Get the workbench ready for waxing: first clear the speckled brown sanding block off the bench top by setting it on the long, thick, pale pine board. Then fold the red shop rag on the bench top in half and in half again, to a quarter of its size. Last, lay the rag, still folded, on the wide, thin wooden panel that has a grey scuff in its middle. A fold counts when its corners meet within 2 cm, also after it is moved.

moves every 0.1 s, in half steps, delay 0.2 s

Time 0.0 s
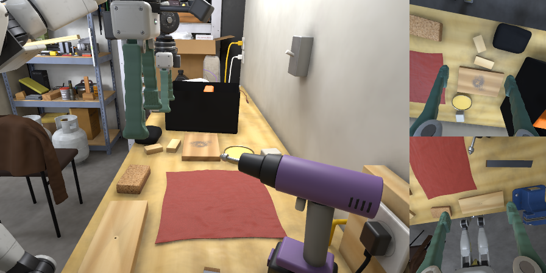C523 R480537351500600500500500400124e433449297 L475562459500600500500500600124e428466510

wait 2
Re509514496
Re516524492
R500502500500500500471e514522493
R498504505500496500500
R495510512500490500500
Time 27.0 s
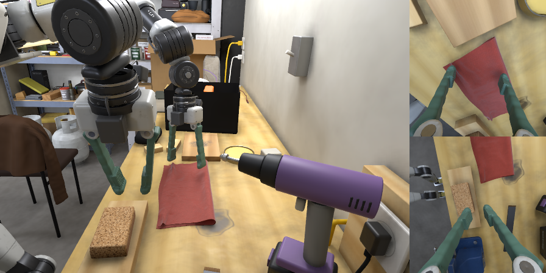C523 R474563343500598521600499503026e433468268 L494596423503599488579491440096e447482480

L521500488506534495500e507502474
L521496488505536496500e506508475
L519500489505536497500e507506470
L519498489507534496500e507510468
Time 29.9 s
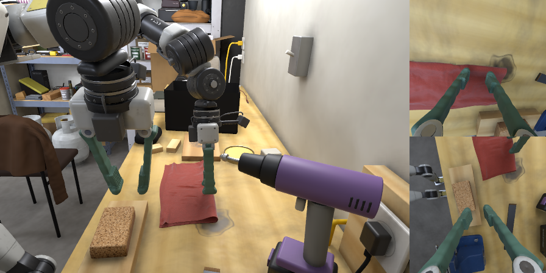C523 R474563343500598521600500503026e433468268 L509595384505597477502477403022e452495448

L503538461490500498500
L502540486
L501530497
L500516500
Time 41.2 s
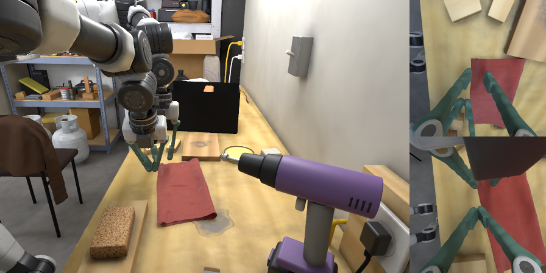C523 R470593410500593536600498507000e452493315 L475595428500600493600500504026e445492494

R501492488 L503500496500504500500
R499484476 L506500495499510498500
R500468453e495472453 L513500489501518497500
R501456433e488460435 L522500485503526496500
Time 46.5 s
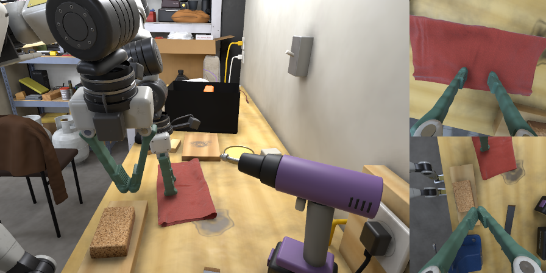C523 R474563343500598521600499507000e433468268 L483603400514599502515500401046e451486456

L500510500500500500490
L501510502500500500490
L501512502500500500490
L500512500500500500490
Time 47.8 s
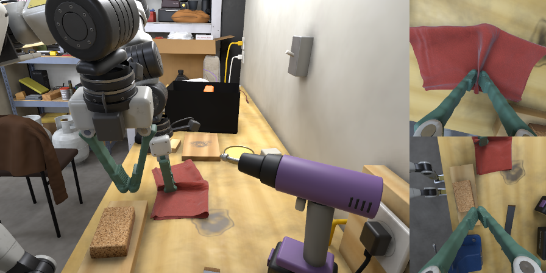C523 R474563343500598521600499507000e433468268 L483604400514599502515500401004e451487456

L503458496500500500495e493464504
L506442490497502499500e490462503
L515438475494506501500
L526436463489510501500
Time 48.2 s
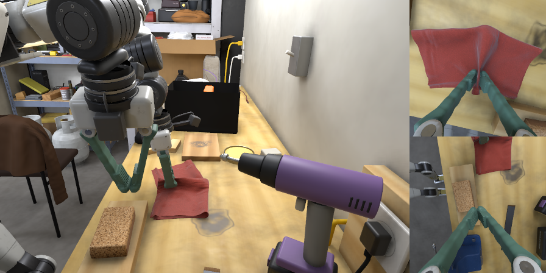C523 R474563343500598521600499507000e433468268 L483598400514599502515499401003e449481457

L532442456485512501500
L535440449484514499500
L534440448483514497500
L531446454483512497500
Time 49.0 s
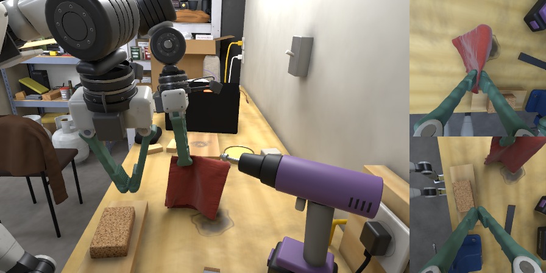C523 R474563343500598521600499507000e433468268 L495575384514597481498481402003e448474460

L499526558496502500500
L499520561494502501500
L499520561494500501500
L501520562494500501500
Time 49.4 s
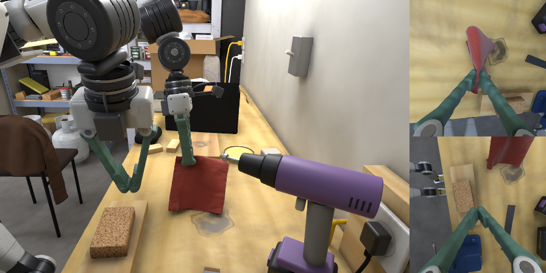C523 R474563343500598521600499507000e433468268 L496580395514596477497477403003e447477473

L501524557494500501500
L500528551494500501500
L500530545496500500500
L499532543496500500500
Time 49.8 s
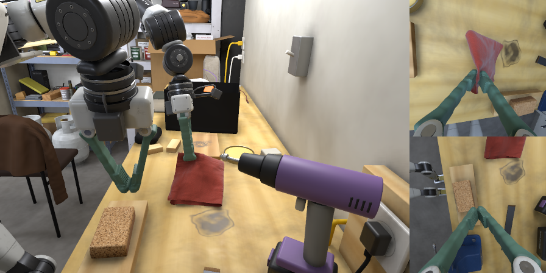C523 R474563343500598521600499507000e433468268 L496585408513595472497472404003e445481487

L500532540496500500500e491516536
L502532541496502500500
L501532539496500500500
L499534538496500500500
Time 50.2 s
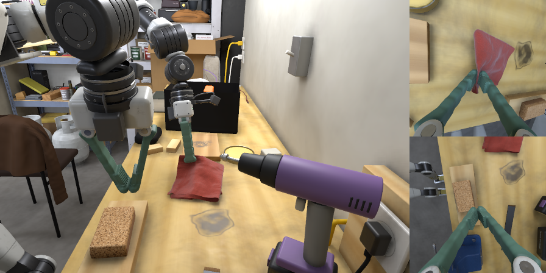C523 R474563343500598521600499507000e433468268 L496592418513594469497469405003e443486495

L500530536
L501528533
L501522524
L501516520500500500517
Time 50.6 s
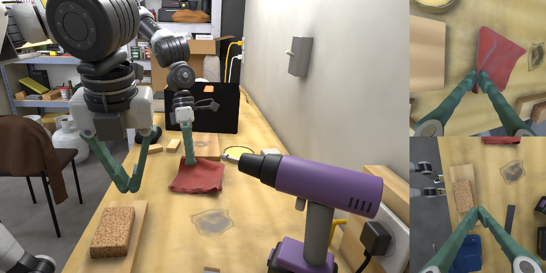C523 R474563343500598521600499507000e433468268 L496600426513593466497466406003e442491502

L501506511
L499498503
hold
L500498500
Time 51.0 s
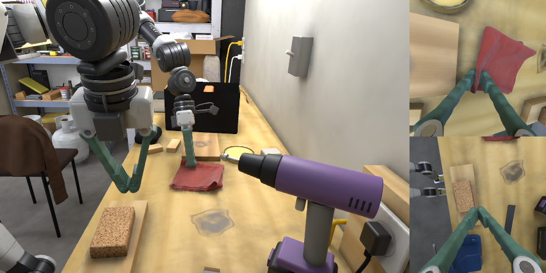C523 R474563343500598521600499507000e433468268 L497602430513593466497466406020e441492503

hold
hold
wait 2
R500500500500500500540 L500504500500500500493
R500500500500500500540 L500508500500500500480
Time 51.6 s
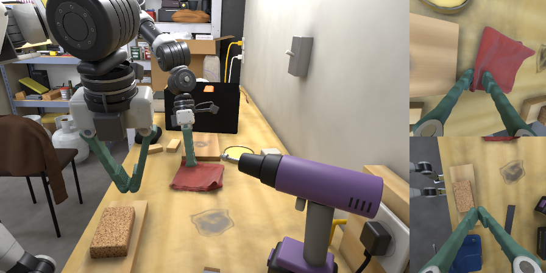C523 R474563343500598521600499507000e433468268 L496602430513593466497466406020e441491503

R500500500500500500540
R500500500500500500540
R500500500500500500540
R500500500500500500540
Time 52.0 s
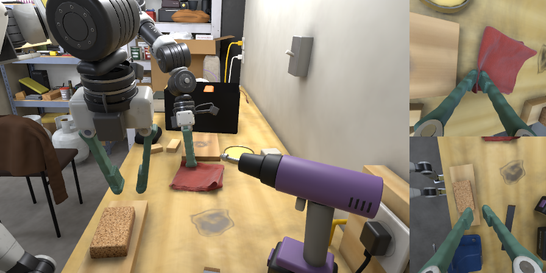C523 R474563343500598521600499507035e433468268 L497603430513593466497466406003e441492503

R500500500500500500540
R500500500500500500540
R500500500500500500540 L500490496
R500500500500500500531 L499476489502500499500
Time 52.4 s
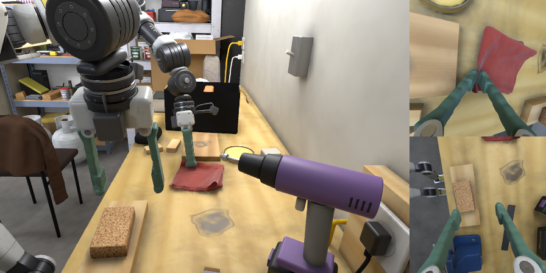C523 R474563343500598521600499507093e433468268 L496603430513593466497466406003e441492503

L500460482504500500500
L500446473504500500500e504456476
L499438467507500501500
L499434461507500501500
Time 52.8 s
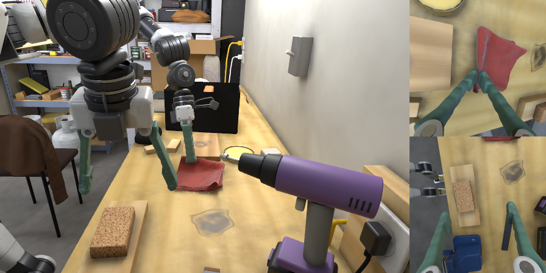C523 R474563343500598521600499507124e433468268 L496594426513594468497468405003e441486500

L500430455507498501500
L501428453507498501500
L500428451507500501500
L498430450507500501500
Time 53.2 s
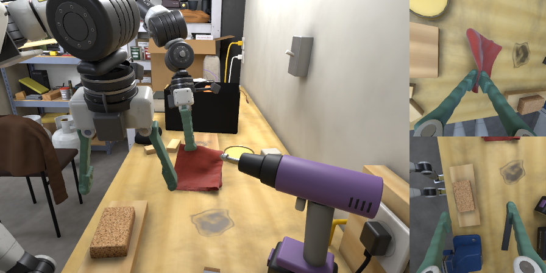C523 R474563343500598521600499507124e433468268 L496579416513595473498473404003e442476491

L499436447506500499500
L500444440506500499500e500462436
L501458435e501468428
L501468428503500501500
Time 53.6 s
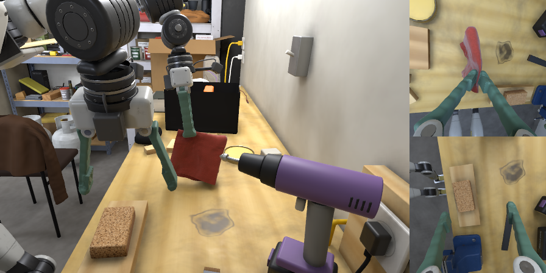C523 R474563343500598521600499507124e433468268 L496565404514597478498478402003e443467478

L500478427
L498488428
L501492428499500498500
L500492431
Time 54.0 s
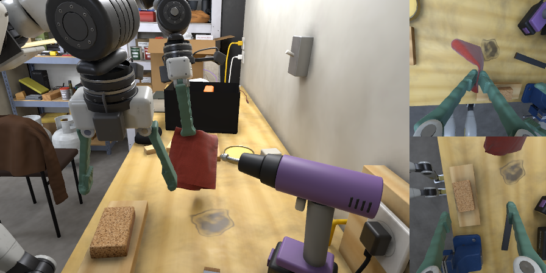C523 R474563343500598521600499507124e433468268 L496560388513597479498479402003e443464463

L500494445
L500496464
L501498484
hold
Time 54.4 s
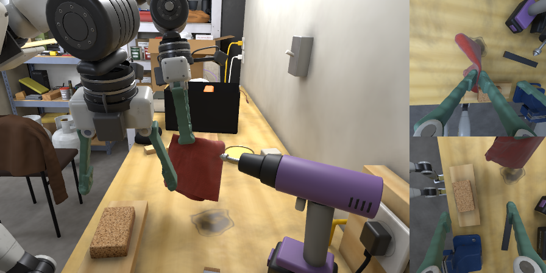C523 R474563343500598521600499507124e433468268 L496558376514597479498480402003e444465452

hold
hold
hold
hold
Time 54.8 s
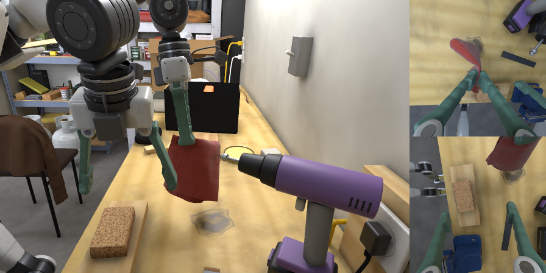C523 R474563343500598521600499507124e433468268 L496558376514597479498479402003e444465452

hold
hold
hold
hold
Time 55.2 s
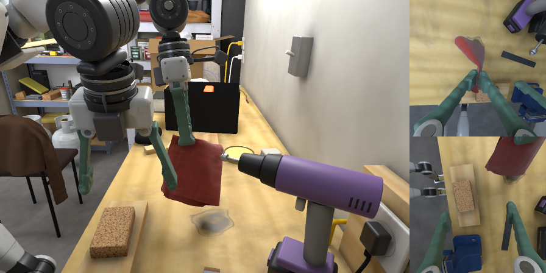C523 R474563343500598521600499507124e433468268 L496558376514597479498479402003e444465452

hold
hold
hold
hold
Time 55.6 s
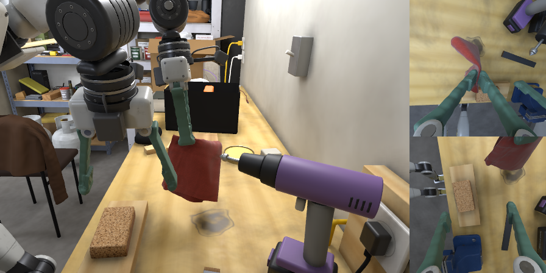C523 R474563343500598521600499507124e433468268 L496558376514597479498479402003e444465452

hold
hold
hold
hold
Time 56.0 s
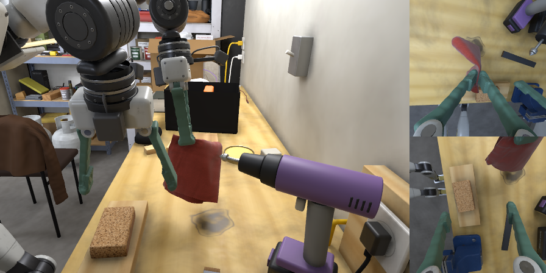C523 R474563343500598521600499507124e433468268 L496558376514597479498479402003e444465452

hold
hold
hold
hold
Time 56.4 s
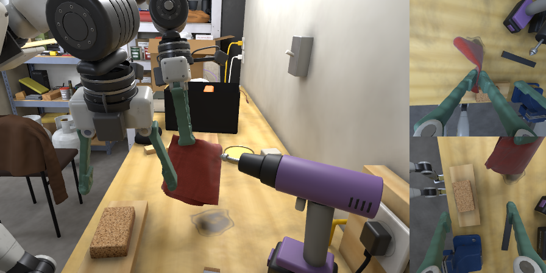C523 R474563343500598521600499507124e433468268 L496558376514597479498479402003e444465452

hold
hold
hold
hold
